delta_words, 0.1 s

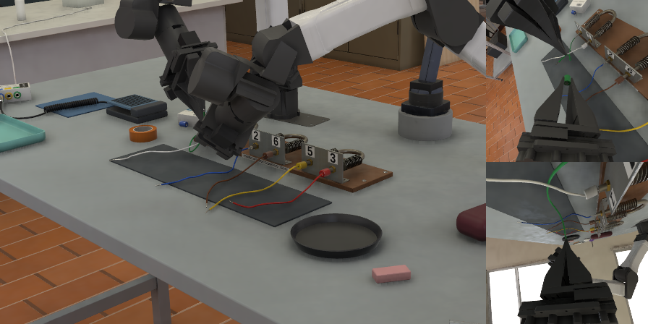R -88 386 1346, 41 66 -63, 85 -3 53, 0. L -51 364 1267, -44 55 71, 80 60 3, 11. Camera 1293, -1 33 94, 100 4 0

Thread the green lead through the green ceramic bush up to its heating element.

R right 4 down 1 near 2 ccw 2 tipleft 1 L right 1 cw 1 tipleft 1 close 3
